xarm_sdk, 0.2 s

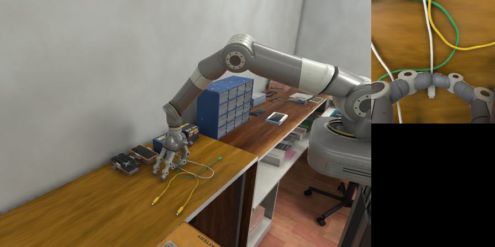R 686 41 7, -8 10 -99, 31 95 7, 0, tips 0 -13 159, 30 109 170, 0 6 161, -30 109 169. Base. Camera 199 854 661, 43 -80 -41, -88 -47 -1
arm.set_servo_cartesian([686.3, 41.3, 7.1, 176.1, -6.0, 162.4])
arm.set_gripper_position(0)
arm.move_thumb(0.0, -12.5, 159.3)
arm.move_index(30.3, 108.9, 169.6)
arm.move_middle(0.0, 6.5, 161.2)
arm.move_ring(-30.3, 109.2, 168.8)
base.move(0.0, 0.0, 0.0)

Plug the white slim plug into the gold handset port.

arm.set_servo_cartesian([686.4, 41.4, 13.9, 176.2, -6.1, 162.4])
arm.move_thumb(0.0, -3.9, 153.7)
arm.move_index(30.3, 106.9, 170.6)
arm.move_middle(0.0, -7.1, 152.7)
arm.move_ring(-30.3, 101.2, 173.8)
base.move(0.2, 0.0, 0.0)
